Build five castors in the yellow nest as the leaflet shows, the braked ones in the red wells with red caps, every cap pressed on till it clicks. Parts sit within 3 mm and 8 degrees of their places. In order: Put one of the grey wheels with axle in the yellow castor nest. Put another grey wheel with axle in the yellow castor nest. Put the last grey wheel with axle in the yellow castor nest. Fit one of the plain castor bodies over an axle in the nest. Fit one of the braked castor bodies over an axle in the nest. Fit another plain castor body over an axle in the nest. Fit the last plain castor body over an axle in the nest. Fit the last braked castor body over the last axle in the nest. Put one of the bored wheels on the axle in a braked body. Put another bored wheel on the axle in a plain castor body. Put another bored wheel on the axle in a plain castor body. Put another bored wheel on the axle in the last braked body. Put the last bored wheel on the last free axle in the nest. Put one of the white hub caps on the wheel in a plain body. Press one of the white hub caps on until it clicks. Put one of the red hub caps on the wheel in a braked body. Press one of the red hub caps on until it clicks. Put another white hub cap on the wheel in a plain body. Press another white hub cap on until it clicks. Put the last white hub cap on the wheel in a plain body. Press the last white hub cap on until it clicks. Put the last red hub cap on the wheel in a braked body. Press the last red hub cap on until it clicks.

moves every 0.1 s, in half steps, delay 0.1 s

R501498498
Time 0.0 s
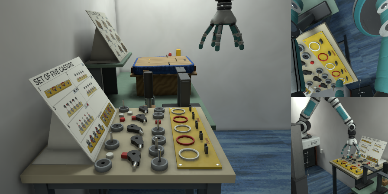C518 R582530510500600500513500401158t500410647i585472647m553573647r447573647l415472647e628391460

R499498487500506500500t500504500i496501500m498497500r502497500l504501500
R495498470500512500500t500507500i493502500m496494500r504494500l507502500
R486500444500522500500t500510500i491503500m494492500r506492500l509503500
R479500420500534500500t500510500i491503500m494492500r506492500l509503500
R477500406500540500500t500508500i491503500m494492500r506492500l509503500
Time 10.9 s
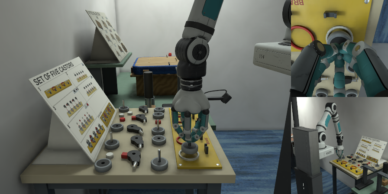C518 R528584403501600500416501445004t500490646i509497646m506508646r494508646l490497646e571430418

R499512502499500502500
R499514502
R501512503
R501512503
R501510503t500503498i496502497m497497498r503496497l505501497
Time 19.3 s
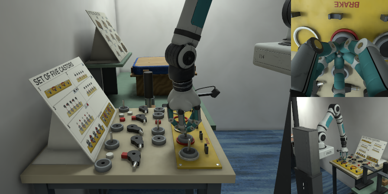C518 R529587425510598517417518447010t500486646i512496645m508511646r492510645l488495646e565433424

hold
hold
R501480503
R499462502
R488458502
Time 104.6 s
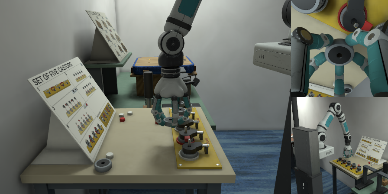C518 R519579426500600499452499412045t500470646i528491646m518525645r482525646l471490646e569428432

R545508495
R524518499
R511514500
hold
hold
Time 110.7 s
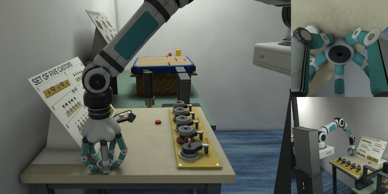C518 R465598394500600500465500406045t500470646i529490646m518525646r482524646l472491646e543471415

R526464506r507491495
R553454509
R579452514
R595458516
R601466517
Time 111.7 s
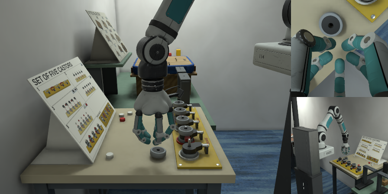C518 R504582399499600500465499406025t500477643i518494642m511515642r489516642l482493642e563437418

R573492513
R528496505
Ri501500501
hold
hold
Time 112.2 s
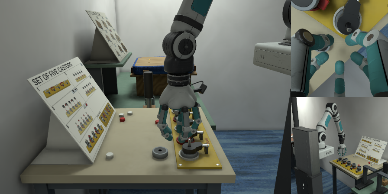C518 R519580402499600500465500406041t500472647i528491646m517523647r484523646l473491646e570430419

R503498503
R498496504
R488490508
R471494516t500496500i503499500m502503500r498503501l496499500
R454504526t500493500i506498500m504506500r495506501l493498500
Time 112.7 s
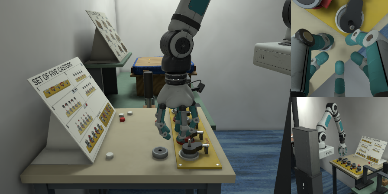C518 R515579403499600500465500406043t500471647i528491647m517524647r483524646l472491646e569431420

R451512529t500491500i508497500m505507500r494507500l491497500
R458512523
R474508515500502500500
hold
hold
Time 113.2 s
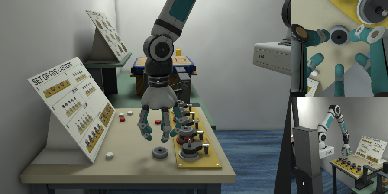C518 R506582408500600500464500407060t500462647i536488647m522531647r477531646l464488647e563436422

hold
hold
R500516500
R500536500
R501556503
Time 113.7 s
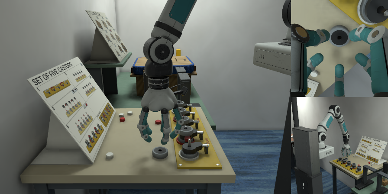C518 R506585408500600500464500407061t500462647i536488647m522531647r477531646l463488647e562436422

R501562503t500502500i498501500m499498500r501499500l501501500
R504552502500498500500t500505500i495502500m497496500r503496500l505502500
R502532501i495502500m497496500
R503514503t500505500i494502500m497496500r503496500l505501500
Rt500505500i495502500m497496500r503496500l505501500
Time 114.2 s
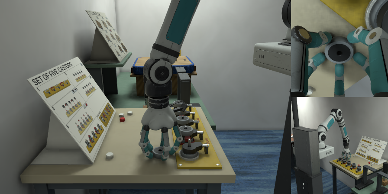C518 R506598408500600500465500406051t500467647i531490647m520527647r480527646l468490647e554446420

R501498503l505501500
Rt500502499i496501498m498497498r502498499l503501499
Rt500505498i491503496m495493496r505494497l507503497
Rt500508496i487504494m492490494r507490495l512504494
R502496501m493491496
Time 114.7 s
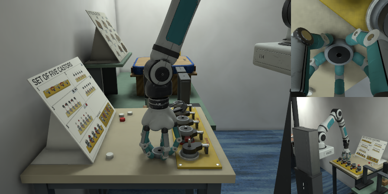C518 R506598408500600500465500406045t500470646i528491646m518524646r482525646l470490647e554446420

R502482501i489503495
R504466500l511503496
R515446500
R528432496
R547434492
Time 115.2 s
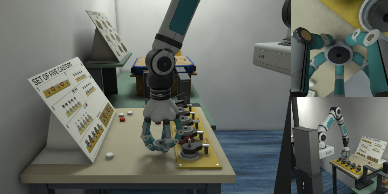C518 R508589407500600500465500406044t500470646i528491646m517524646r482525646l471490646e558441421

R564446488
R573464487
R572482485
R555498488
R535508495
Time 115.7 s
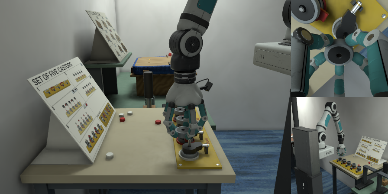C518 R525579403500600500465500406044t500470646i528491646m517524646r482525646l471490646e572428420

R517508501
hold
hold
hold
R502500501
R502506501
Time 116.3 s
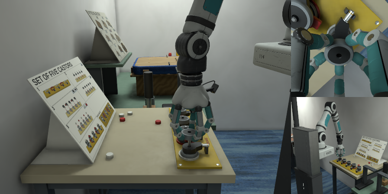C518 R528581403500600500465500406044t500470646i528491646m517524646r482525646l471490646e573428419

R502510501
R502514501
R502518501
R501522503
R501522503
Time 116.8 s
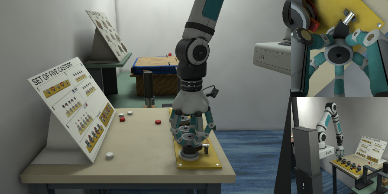C518 R528585403500600500465500406044t500470646i528491646m517524646r482525646l471490646e570430418

R501520503t500505498i492502497m495493497r505493496l509503496
R501512503t500502499i497501499m498498499r502498499l503501499
Rt500499500i501500500m500501500r500501500l499500500
hold
Rt500499500m500501500r499501500l499500500
Rt500499500i501500500m501501500
Rt500497500i503499500m502502500r498502500l498499500
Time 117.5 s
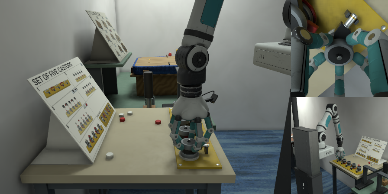C518 R528589403500600500465500406051t500467646i530491646m519527646r480528646l468490646e567433417

Rt500498500l498499500
R502498501i503499500m501501500r499501500
Ri503499501
hold
Ri501499500
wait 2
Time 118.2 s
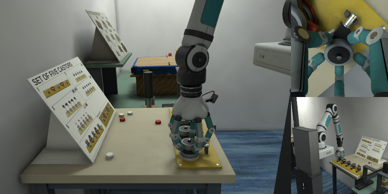C518 R528588403500600500465500406053t500466646i532490646m520527646r479528646l467489646e567433417

R501480503i499500500
R499462502
R490458504t500499500i501500500m501501500
R472462504500502500500t500500501i500500501m499499500r501500500l501501500
R444470505500504500500t500503500i497501500m497496500r503497500l504502500
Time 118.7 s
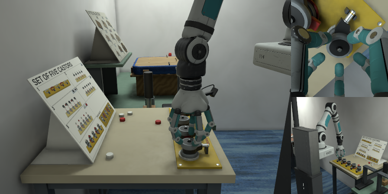C518 R527582403500600500465500406053t500466646i532489646m520528646r479528646l467489646e571429419

R419482507t500504500i497501500
R405492510500502500500t500505500i496501500m497496500r502497500l504501500
R403498509500504500500t500504500i496501500m498497500r502497500l504501500
R403504509t500504500m498498500r502497500l504501500
R403508509499504502500i497501500r502497500
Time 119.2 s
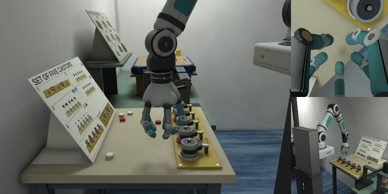C518 R503579404501600500462500408041t500472646i528491646m516523646r482524646l472491646e562437421

R403510509t500502499i496502499m497496498r502497499l504501498
R403510509501504503500t500500501i500500501m500499500r500500501l501500500
R405512510501504503500t500500501i499500500m500499500r500499500l501500500
R410514508499504502500t500503499i495501498m497496499r503496498l505502499
R430512507t500500499i499500500m501501501r501499500l500500501
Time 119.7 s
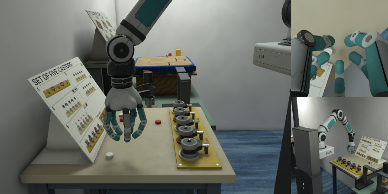C518 R478582406500600500459500409037t500473647i526492646m515520646r484522646l475492646e552450422

R454508507t500499500i501500501m501502501
R477502503
hold
hold
hold
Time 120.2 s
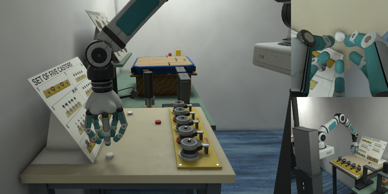C518 R466584407500600500458500409037t500473646i525492647m515521647r485521646l475492647e546459423

R504514502500504500500
R504532502500508500500
R503550499500508500500
R502556501500506500500t500501500i498501500m499499500r501499500l502501500
R504546502t500505500i495502500m497496500r503496500l505502500
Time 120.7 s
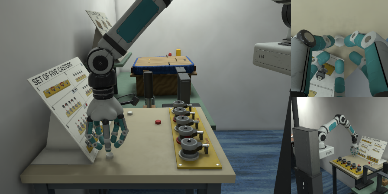C518 R467591407500600500454500411037t500473646i525492647m515521647r485521646l475492647e544463422

R503528503t500508500m497495500r505493500l506502500
R502512501t500505500i495502500m497496500r503496500l506502500
Rt500505500i495502500m497496500r503496500l506502500
R502500501t500501499i499500499m499499499r501499499l502500499
Rt500504498i494502497m496495497r504495497l506502497
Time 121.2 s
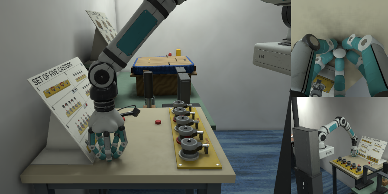C518 R467598407500600500453500412023t500481647i519494647m512516647r489516647l482494647e543468422

Rt500507496i489503494m494491494r506491494l510503494
Rt500509496i487504493m492489493r508489493l512504493
R504496502m493490494
R514484502m493491494
R530472502r507491494
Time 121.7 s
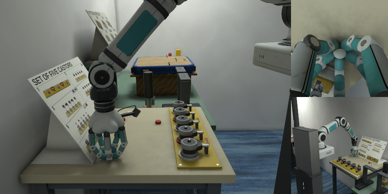C518 R467598407500600500453500412019t500483646i517495646m511514645r490514645l484495646e543468422

R557462498
R580460495
R593462496
R597466495
R600470494
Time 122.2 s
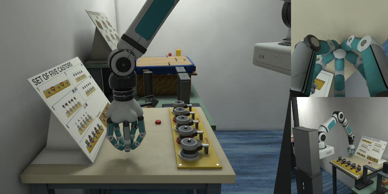C518 R486588405499600500453500412019t500483646i517495646m511514645r490514645l484495645e554447421

R599472496
R599474496
R600476494
R600480494
R593484496
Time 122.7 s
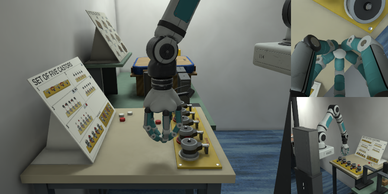C518 R511582404499600500453500412019t500483646i517495646m511514645r490514645l484495645e565434420

R572492498
R551498498
R526502500
R508500501i488502493
hold
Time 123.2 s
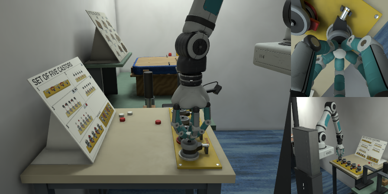C518 R528581402500600500453500412019t500483646i517495646m511514645r490514645l484495645e573428419

hold
hold
R501500503
R500504504
R500508504
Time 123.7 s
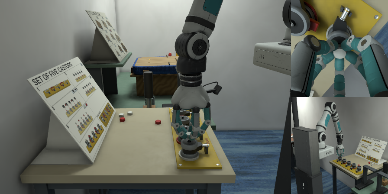C518 R528581403500600500453500412019t500483646i517495645m511514645r490514645l484495645e572428419

R501510503
R502510501
R504510502t500506497i491501496m495494496r506494496l508502496
Rt500502499i497501499m498498499r502498499l503501499
Rt500499500i501500500m500501500r499500500l499500500
